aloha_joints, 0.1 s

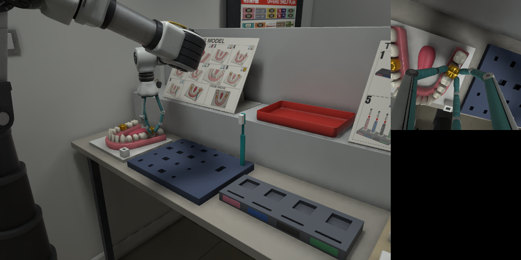R joints 56 39 -70 83 -116 84 -12, 536 -166 54, 0 -1 -100, -59 -80 0, 25, tips 0 -29 200, 11 9 202, -11 9 202. Torso joints 500. Base. Camera -445 -721 466, 88 32 -36, 33 -94 -3
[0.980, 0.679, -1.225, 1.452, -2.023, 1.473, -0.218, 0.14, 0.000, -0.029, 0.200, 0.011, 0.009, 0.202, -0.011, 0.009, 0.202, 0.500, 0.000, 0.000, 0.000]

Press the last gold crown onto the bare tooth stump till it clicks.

[0.974, 0.674, -1.227, 1.433, -2.019, 1.465, -0.240, 0.06, 0.000, -0.018, 0.197, 0.004, 0.001, 0.199, -0.005, 0.001, 0.199, 0.500, 0.000, 0.000, 0.000]
